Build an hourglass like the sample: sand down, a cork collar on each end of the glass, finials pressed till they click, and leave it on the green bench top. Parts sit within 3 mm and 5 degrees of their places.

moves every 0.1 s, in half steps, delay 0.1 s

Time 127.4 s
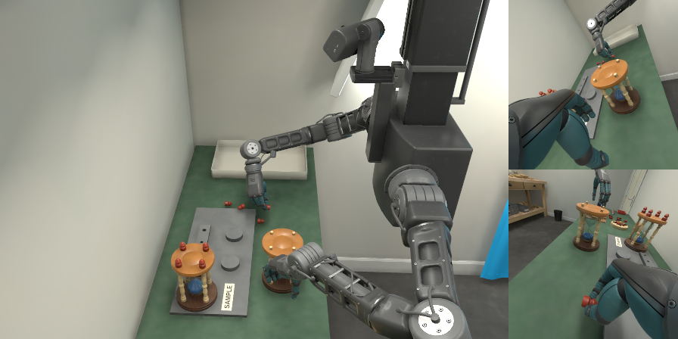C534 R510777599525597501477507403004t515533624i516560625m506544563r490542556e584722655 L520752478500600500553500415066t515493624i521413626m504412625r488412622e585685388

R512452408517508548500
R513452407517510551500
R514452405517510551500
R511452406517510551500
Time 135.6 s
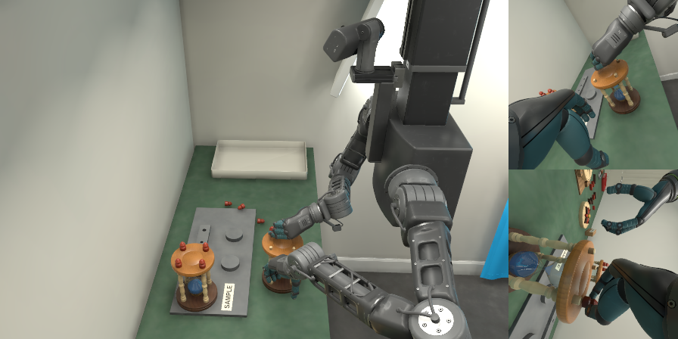C534 R515751535426548547445498416004t514533624i516560625m506545563r489543555e584749617 L520752478500600500553500415066t515493624i521413626m504412625r488412622e585685388

R502498501
hold
hold
Rt506530486
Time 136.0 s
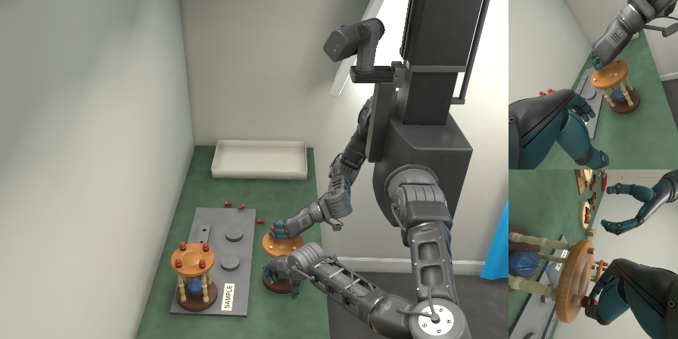C534 R515751535426548547445498416004t514533624i516560625m506545563r489543555e584749617 L520752478500600500553500415066t515493624i521413626m504412625r488412622e585685388

hold
R500500500496500495500t503516495i503483494
R497498501492500489500t499500500i500499500
R496498503487500482500t499498500i499502500
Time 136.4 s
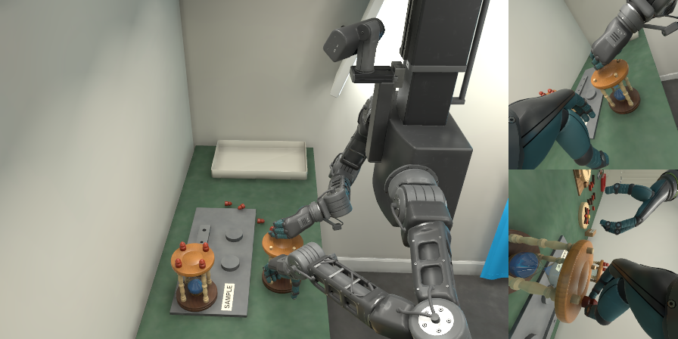C534 R515751535428551546445498416005t515533624i517560625m506545563r489543555e584749617 L520752478500600500553500415066t515493624i521413626m504412625r488412622e585685388

R495496502484500475500t500496500i499504500
R495496502482500471500
R494494503482500471500
R494494503482498471500t500498500m500500502r500499503
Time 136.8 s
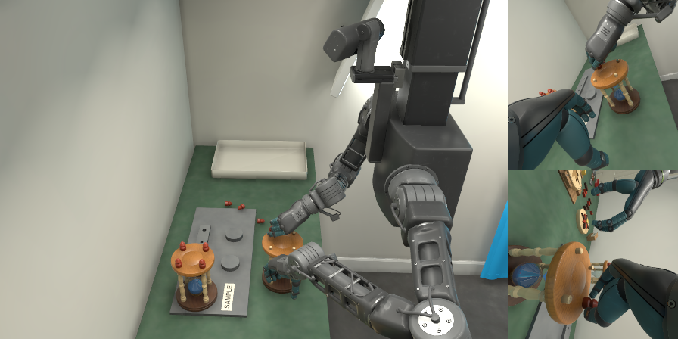C534 R514751535441571538444498417011t515529624i516564626m506545563r489543555e583750615 L520752478500600500553500415066t515493624i521413626m504412625r488412622e585685388

R494496503482498471500t500499500i499501500m500499507r501498506
R493496505482500471500m500499505r501497507
R494496503482500471500m500497505r501498506
R494496503480500470500m500498504r500500505
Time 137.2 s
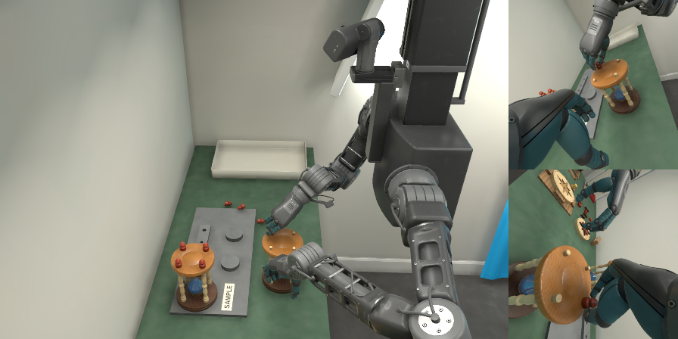C534 R514751536456585528445499417012t514528624i515566626m506544568r490540562e582750614 L520752478500600500553500415066t515493624i521413626m504412625r488412622e585685388

R494498503483500470500
R494498503483500470500
R492496502482500471500m500501502r500500501
R494498503483500477500
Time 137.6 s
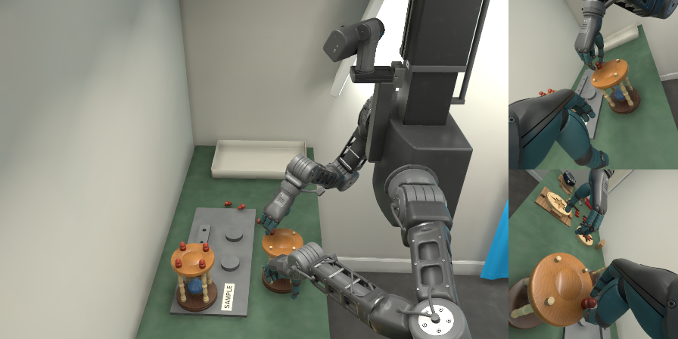C534 R513750536479597513444500417011t514528624i515566626m506542572r490541566e580750611 L520752478500600500553500415066t515493624i521413626m504412625r488412622e585685388

R495498504489500482500
R497500501492500489500m500501501
Rm500501501
R500500500
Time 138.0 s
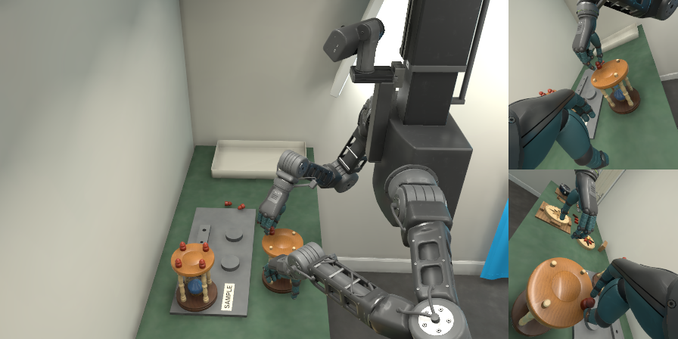C534 R512750536488599507444499417011t514528624i515566626m507543573r490540566e579750610 L520752478500600500553500415066t515493624i521413626m504412625r488412622e585685388

hold
hold
R502502501
Rt501504501i501494500
R502502501501500498500
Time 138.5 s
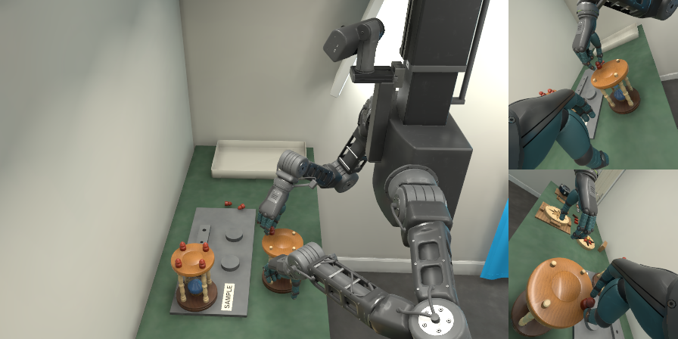C534 R513750536488599507444499417011t514528624i515566626m507543574r490540566e580750610 L520752478500600500553500415066t515493624i521413626m504412625r488412622e585685388

Rt501504500i501494500
Rt500501500
Rt501513496i502487496m500500499r500500499
Rt502526490i504475489m500500497r500500497
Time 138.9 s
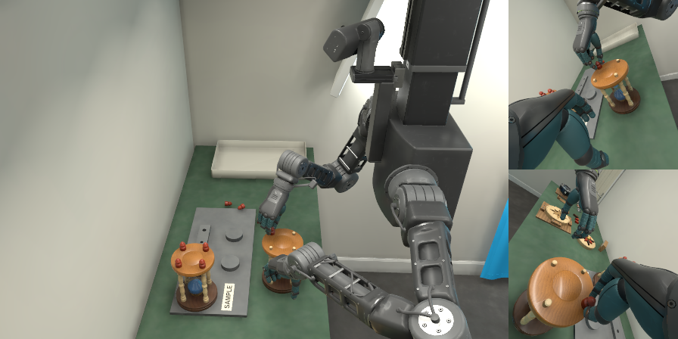C534 R513751536489599507444500417007t515530625i516561626m507543574r490540566e580750610 L520752478500600500553500415066t515493624i521413626m504412625r488412622e585685388

Rt504536483i506467482
Ri506467482m500500497r500500497
Rt506535483i505465480m500500497r500500497
Rt507535483m500500497
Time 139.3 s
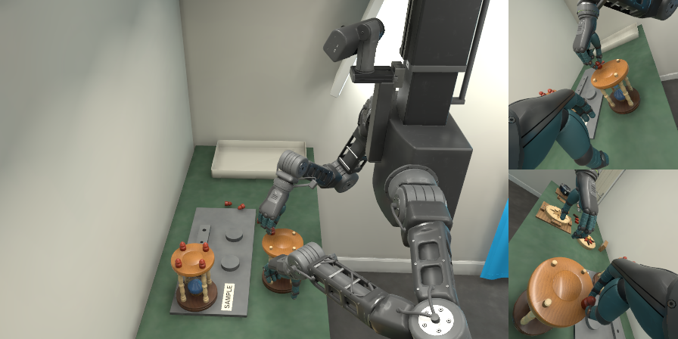C534 R513751536489599507444500417003t513533624i516559625m507543570r490540563e580750610 L520752478500600500553500415066t515493624i521413626m504412625r488412622e585685388

Rt508536482m500500497r500500497
Ri507464479m500500497r500500497
Rm500500497
Rm500500497r500501497
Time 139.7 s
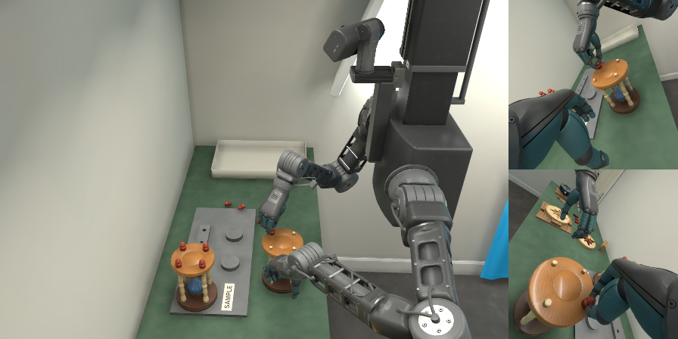C534 R513751536489599507444500417003t513533624i516559625m507543567r490541559e580750610 L520752478500600500553500415066t515493624i521413626m504412625r488412622e585685388

R502504501
R502508501
R502512501t508537482m500501498r500501499
R502516501
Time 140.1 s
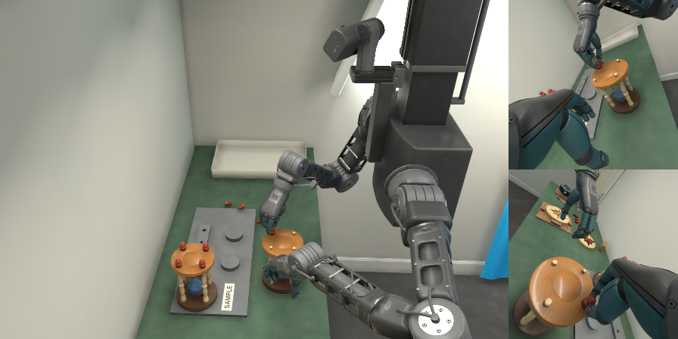C534 R513751536488599507444499417003t514533624i516559625m507544564r490542557e580750610 L520752478500600500553500415066t515493624i521413626m504412625r488412622e585685388

R503520502
R505524503
R505526503
R505530503t506537481m500501500r500501500
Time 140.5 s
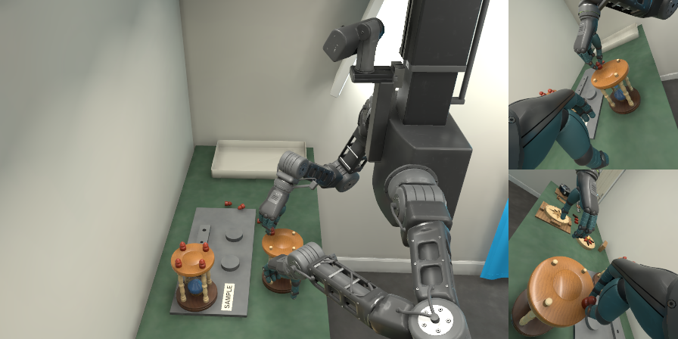C534 R513751536487599506444498417004t513533624i516559625m507545563r490542556e581750611 L520752478500600500553500415066t515493624i521413626m504412625r488412622e585685388

hold
hold
hold
R505520503
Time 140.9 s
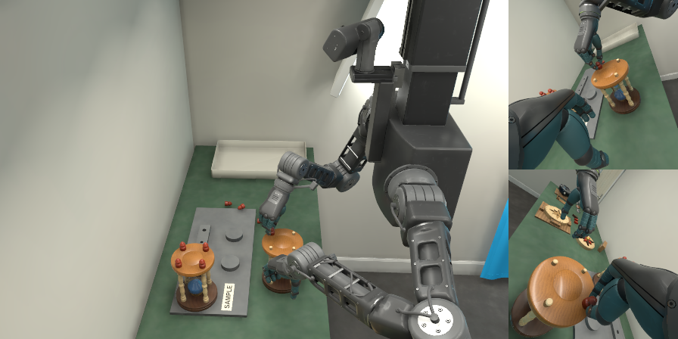C534 R513752536487599506444498417004t512533624i516559625m507545563r490543556e581750611 L520752478500600500553500415066t515493624i521413626m504412625r488412622e585685388

R503512502t506529488i506472486
R503504499t502510497i502490497
R501498498t500499500i500501500
R500498500t500497500i500503500
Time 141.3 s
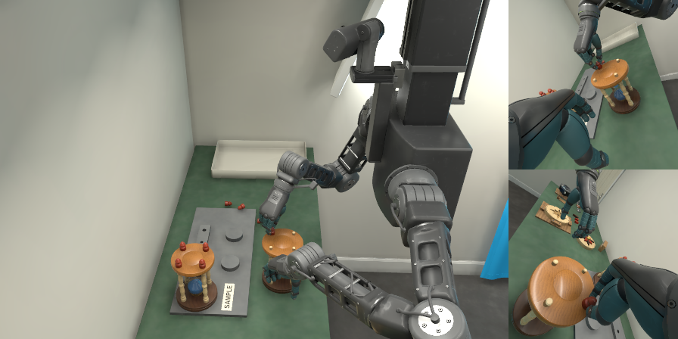C534 R513751536488599507444499417005t512532624i516559625m507545563r490543556e580750610 L520752478500600500553500415066t515493624i521413626m504412625r488412622e585685388

R500498500t500496500i499505500
Rt502492500i499509500m500498503r500498504
R500496500t503494500m500499504r500499505
R500476500t503497500i500505500m500500506r500499505
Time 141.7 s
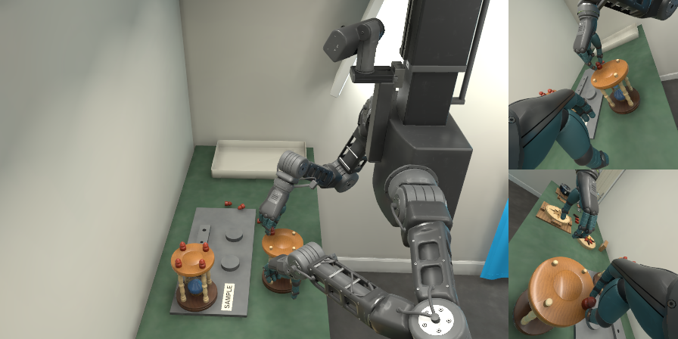C534 R513751536489599507444500417015t512526624i515567625m507544564r490542558e580750610 L520752478500600500553500415066t515493624i521413626m504412625r488412622e585685388

R496462507501498503500t502499500i500502500m499500506r500499505
R480484532501490510500m499500506r500499505
R463520562505478516500m500501503r500499504
R467546584507472520500m500500502
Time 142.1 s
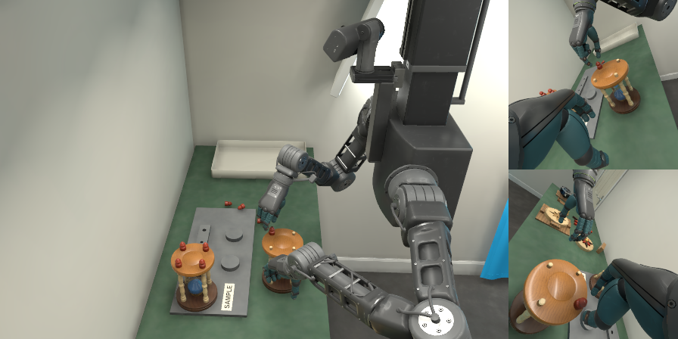C534 R510747540483598507449498414019t515524624i515570625m506544571r490541565e578748616 L520752478500600500553500415066t515493624i521413626m504412625r488412622e585685388

R478560597506470522500m500500502
R494566602506468526500
R504568603506466526500e590454601
R510568604507466524500m500500501e584444591
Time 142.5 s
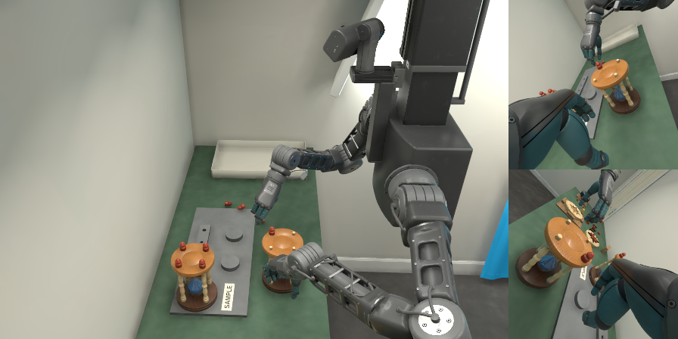C534 R505758559467594506468495405019t515523624i515570625m506544573r490540566e590743634 L520752478500600500553500415066t515493624i521413626m504412625r488412622e585685388

R511568603507468524500
R511568603506470526500
R512568601507470524500
R510562593506472522500e534444542
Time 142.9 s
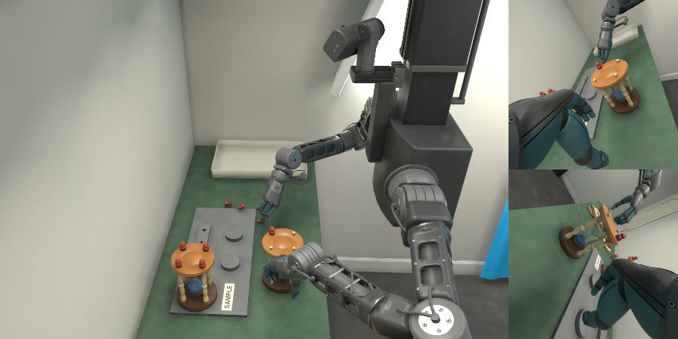C534 R507774584447585499496496400019t515523624i515570625m506544574r490540566e608724656 L520752478500600500553500415066t515493624i521413626m504412625r488412622e585685388

R507554577505476519500e526470519
R507550550504484514500
R504542525502490505500
R500524509501496503500
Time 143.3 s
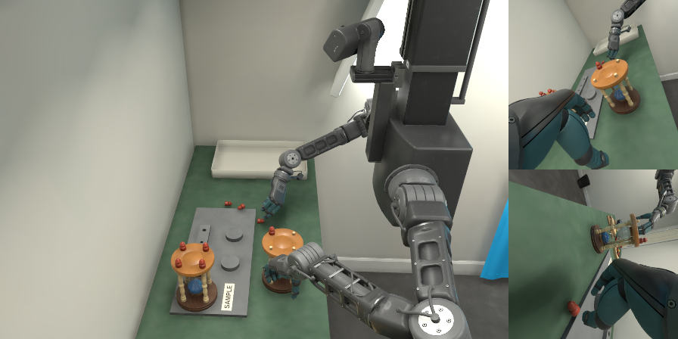C534 R509786599438578493511500401019t515523624i515570625m506544574r490540566e612722657 L520752478500600500553500415066t515493624i521413626m504412625r488412622e585685388

hold
hold
R501500498
hold
R501504498501502503500
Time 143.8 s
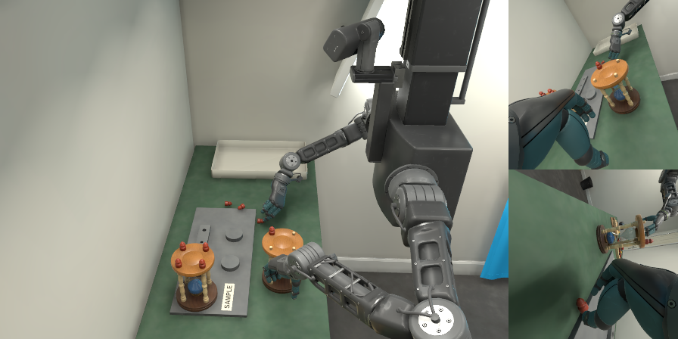C534 R509787599437578492512500401019t515523624i515570625m506544574r490540566e612722657 L520752478500600500553500415066t515493624i521413626m504412625r488412622e585685388

R503510499499504506500
R504512497498504508500
R504512497501502507500
R503512499501504507500
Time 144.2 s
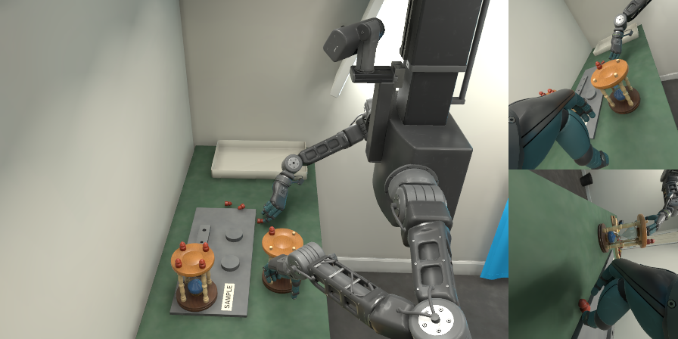C534 R509789599434575494510500400019t515523624i515570625m506544574r490540566e615723655 L520752478500600500553500415066t515493624i521413626m504412625r488412622e585685388

R503512499498504508500
R501510498499502506500
R497510498500502504500
R492508498
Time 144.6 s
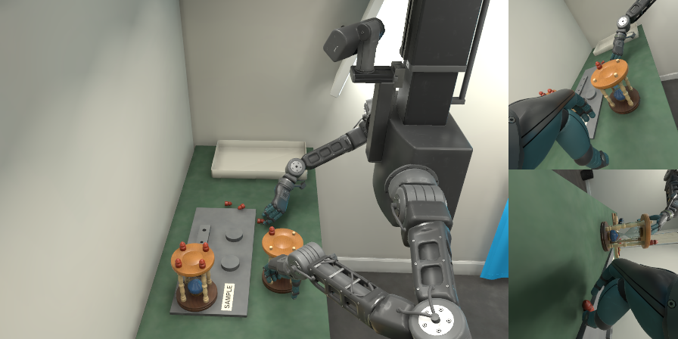C534 R509792599430571495508500400019t515523624i515570625m506544574r490540566e617725653 L520752478500600500553500415066t515493624i521413626m504412625r488412622e585685388

R492508498
R491508500
R491506500
R491506500
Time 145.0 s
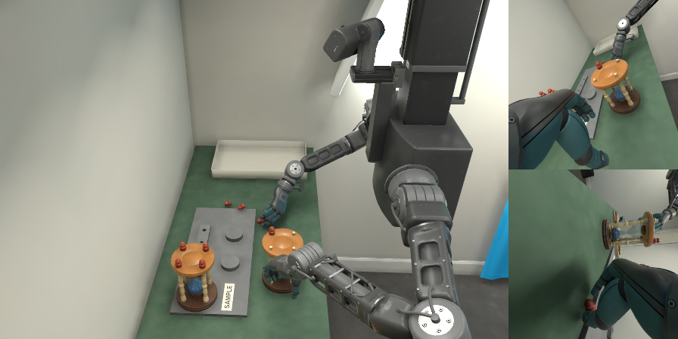C534 R507793598430571495507500400019t515523624i515570625m506544574r490540566e616727652 L520752478500600500553500415066t515493624i521413626m504412625r488412622e585685388

R493506501
R494504499
R494504499
R491506500
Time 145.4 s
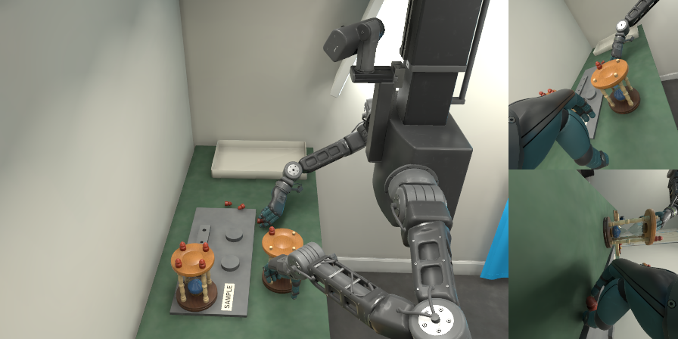C534 R506794598430571495507500400019t515523624i515570625m506544574r490540566e615728651 L520752478500600500553500415066t515493624i521413626m504412625r488412622e585685388

R502500501t501500501
hold
hold
hold
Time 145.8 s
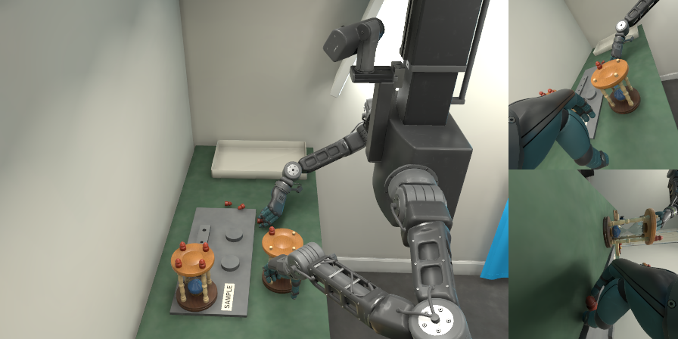C534 R506794598430571495507500400018t514524625i515570625m506544574r490540566e615728651 L520752478500600500553500415066t515493624i521413626m504412625r488412622e585685388

hold
Rt501499500
Rt501506500i500495500
R500500500
Rt501506500i500494500
Rt500506500i500494500
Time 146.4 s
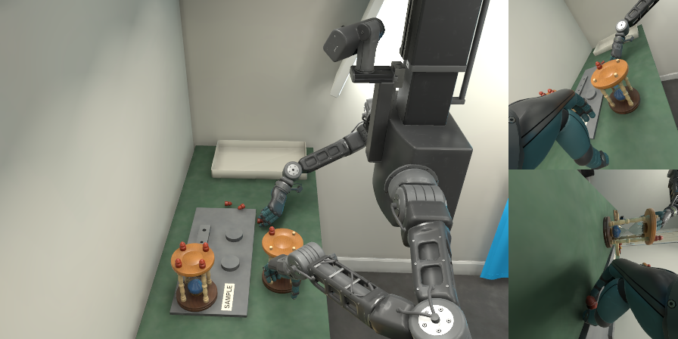C534 R506794598430571495507500400012t515528625i515567626m506544574r490540566e615728652 L520752478500600500553500415066t515493624i521413626m504412625r488412622e585685388

Rt500505500i500494500
Rt501506500i501494500
Rt501505498i501495498
Rt502518494i503483494m500500498r500500498
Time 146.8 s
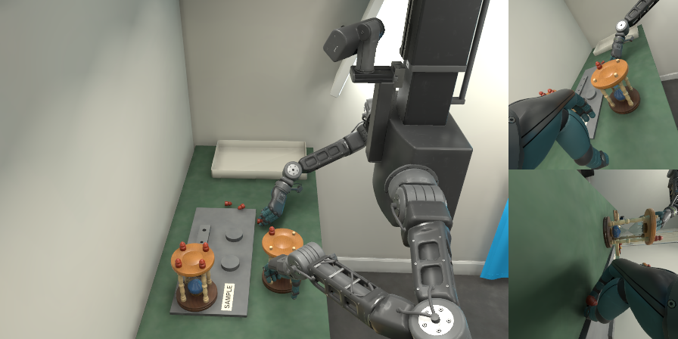C534 R506794598430571495507500400007t514531625i515563626m506544574r490540566e615728652 L520752478500600500553500415066t515493624i521413626m504412625r488412622e585685388

Rt503528488i505472487m500500497r500500497
Rt503523491i504477491
Rt502514495i502485495m500500497r500500497
Rt502517494i502482493m500500497r500500497
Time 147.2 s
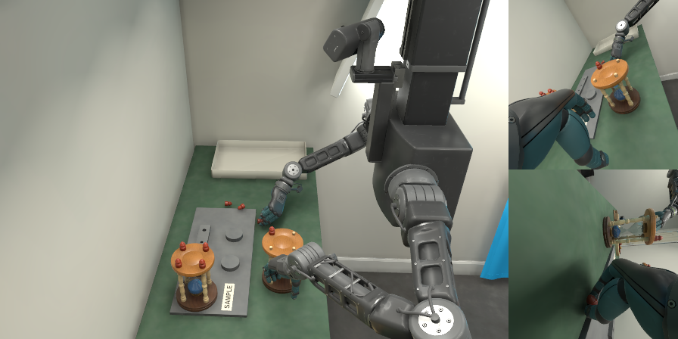C534 R506794598430571495507500400004t515534624i516562625m506544571r490540563e615728651 L520752478500600500553500415066t515493624i521413626m504412625r488412622e585685388

Ri502481493m500500497
Rt502514496i503485495m500500497r500500497
Rm500500497
R501492498m500500497r500501497
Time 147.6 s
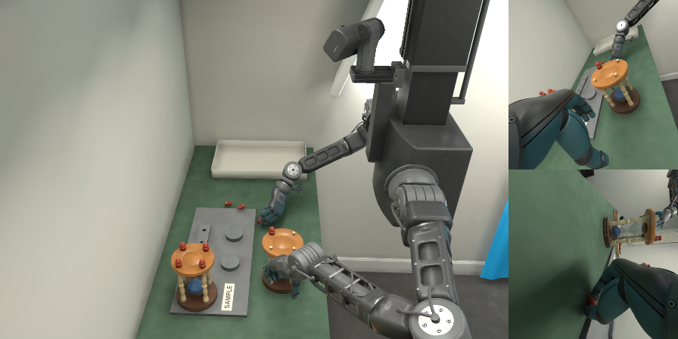C534 R506794598430571495507500400005t515533624i516561625m506544568r490541559e615728651 L520752478500600500553500415066t515493624i521413626m504412625r488412622e585685388

R502470497t502516495i502484494m500500497
R498448483498502495500t502515495m500500497r500501498
R489440455493506476500i501485495r500501499
R483440428489512457500i502485495m500501498
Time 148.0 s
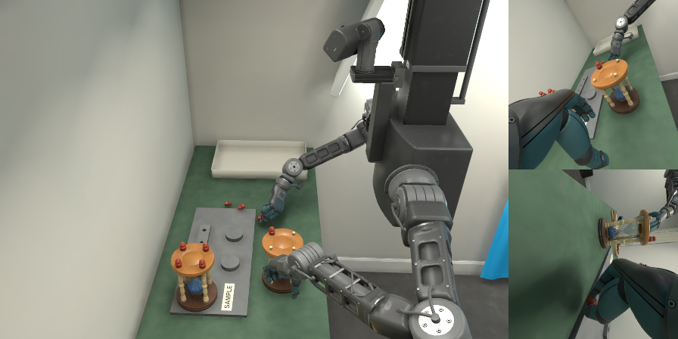C534 R506788597431572495507499400005t515533624i516561625m507544564r490542557e614725654 L520752478500600500553500415066t515493624i521413626m504412625r488412622e585685388

R478440412487516449500t503516495i503484495r500501499
R478442403485518446500i503484494
R478442400484518443500t502515496i502485495
R475442401484516443500t502518494i503482493
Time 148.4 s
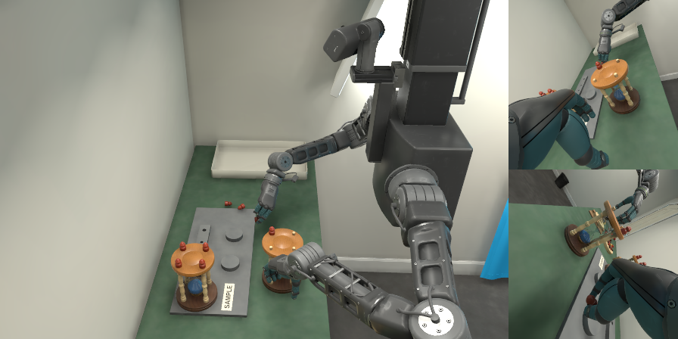C534 R503776579459591493494490401005t515533624i516561625m507545562r490543556e598731650 L520752478500600500553500415066t515493624i521413626m504412625r488412622e585685388

R475442401486516444500e396532424
R478444400486516444500t501515495i502486495
R479448401484516443500t502515495
R484450406486518444500
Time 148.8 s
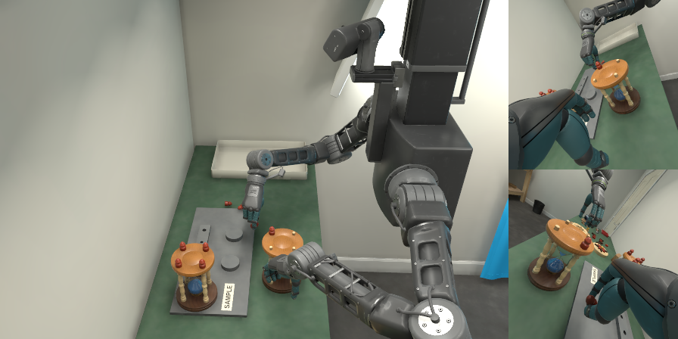C534 R499764556500599485476486404005t515533624i517561625m507545562r490543556e575738634 L520752478500600500553500415066t515493624i521413626m504412625r488412622e585685388

R490454415486518444500
R503456417485516446500t502516495i503484495
R523454414485516446500t502517494i503484494
R540456417486516447500t502515495i503485495
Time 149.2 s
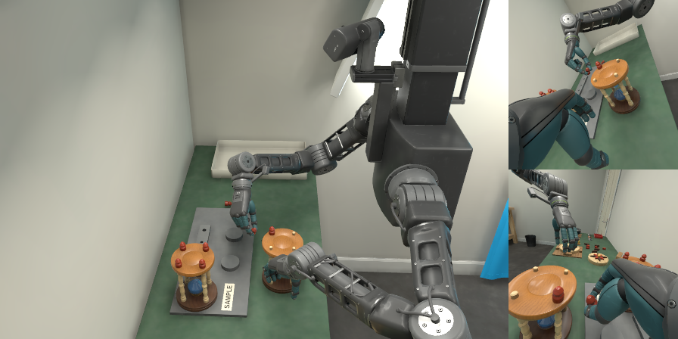C534 R499752534542586470457490410005t515533624i516561625m507545562r490543556e559738615 L520752478500600500553500415066t515493624i521413626m504412625r488412622e585685388

R551466433488516452500t502518494i502482493
R548482451489512462500t503521492i503479491
R533504470493508476500t503525490i504476489
R518516485496504486500i504476490
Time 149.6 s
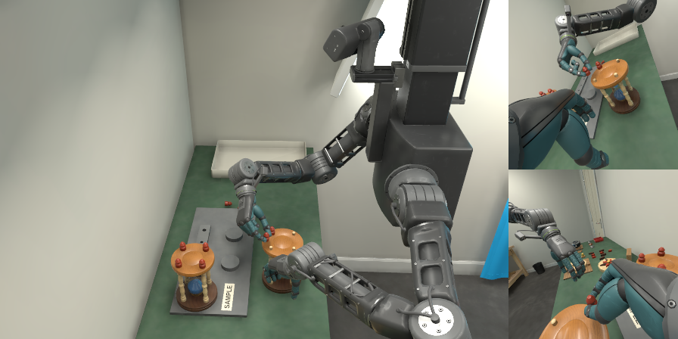C534 R510745520563566459447499416005t515533624i516561625m507545562r490543556e562742609 L520752478500600500553500415066t515493624i521413626m504412625r488412622e585685388

Rt502516495i503484495
Rt502514495i500486495
Rt505513496i495485494
Ri499485494
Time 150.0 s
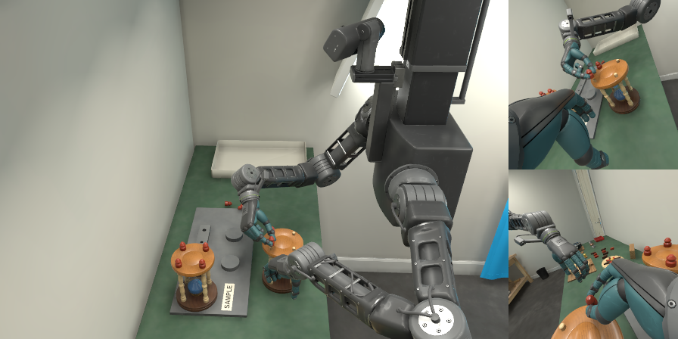C534 R511747519565563458446500416005t513533624i517561626m507545562r490543556e563743608 L520752478500600500553500415066t515493624i521413626m504412625r488412622e585685388

R500502500
R498506499501500498500
R498510499
R500510500502500497500
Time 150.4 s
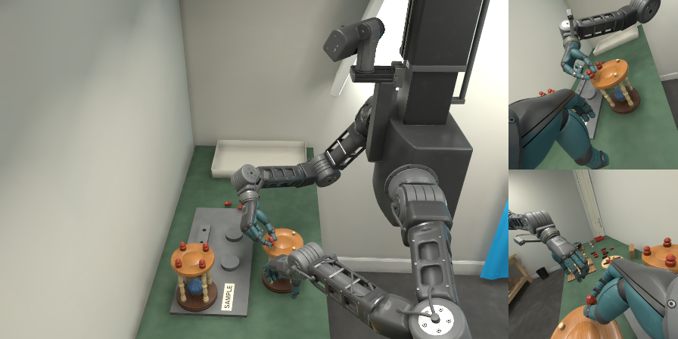C534 R511748519566562458446501416006t516532624i516561625m507545562r490543556e563743608 L520752478500600500553500415066t515493624i521413626m504412625r488412622e585685388

R499510502
R499510502
R500510500
R500510500t500516495i502486495
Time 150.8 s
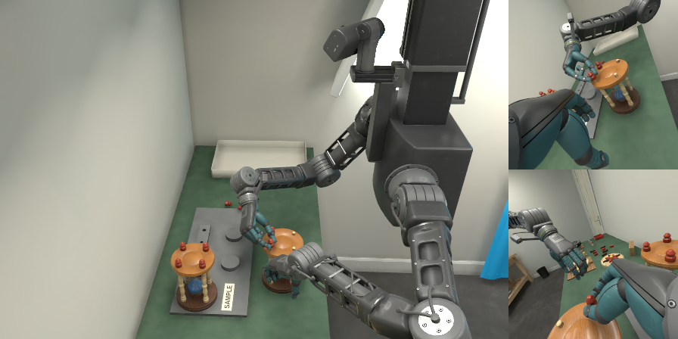C534 R511750519567562458446502416006t516532624i516561625m507545562r490543556e563743608 L520752478500600500553500415066t515493624i521413626m504412625r488412622e585685388

R500510500
R500510500
R500510500
R500510500
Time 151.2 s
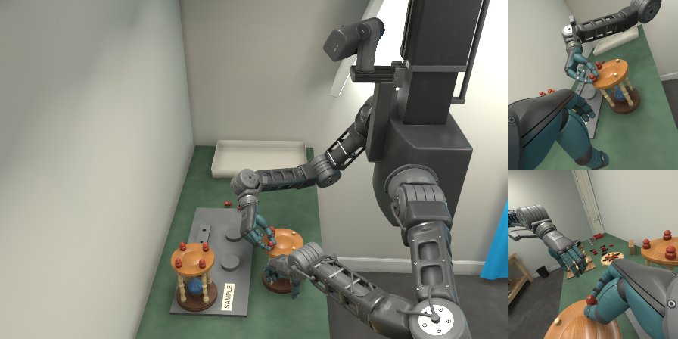C534 R511752519567562458446502416006t515532624i515561625m507545562r490543556e563743608 L520752478500600500553500415066t515493624i521413626m504412625r488412622e585685388

R500500500t502519494i503483494
Rt501521493i503481493
hold
Rt501520493
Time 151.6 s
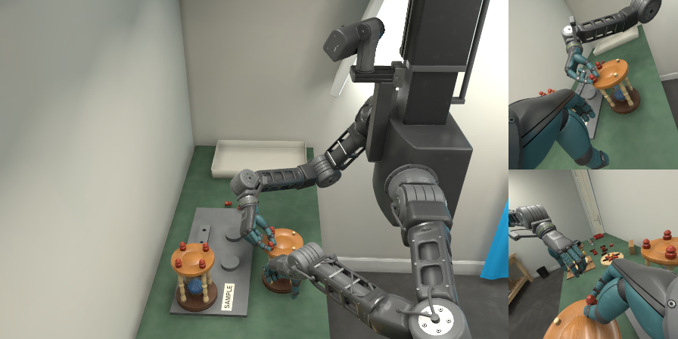C534 R511752519567562458446502416005t516533624i515561625m507545562r490543556e563743608 L520752478500600500553500415066t515493624i521413626m504412625r488412622e585685388

hold
hold
R500498500505500507500t501516495i503484495
R501496498510500515500t500506498i501494498
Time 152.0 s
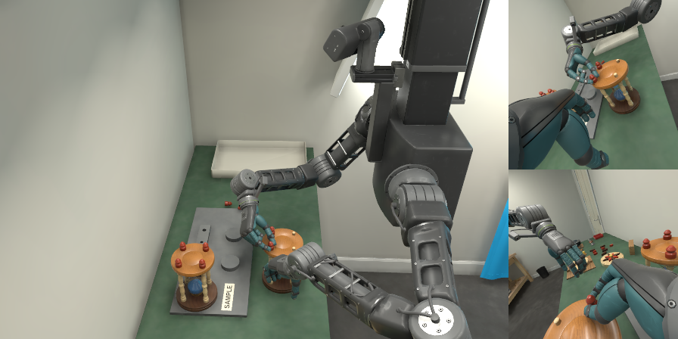C534 R511752519565564459446502416005t516533624i515561625m507545562r490543556e563743608 L520752478500600500553500415066t515493624i521413626m504412625r488412622e585685388

R503496499515500522500t500499500i500501500
R504494497517500528500t500497500i499503500
R504494497517500528500t500497500i499503500
R505494496517500528500
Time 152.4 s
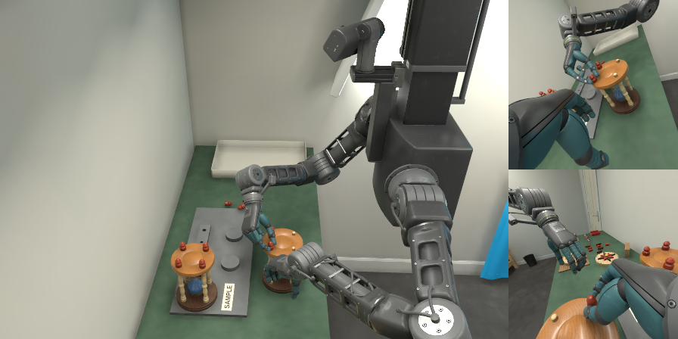C534 R511751519552579468445502416010t515530624i515564625m507545562r490543556e562742611 L520752478500600500553500415066t515493624i521413626m504412625r488412622e585685388

R502494497517500528500t500498500i500501500m500500502r500499502
R502494497517502528500m500497504r500499505
R505496496518502529500i500501500m500498507r500499505
R506496497518500529500m500498505r500499506
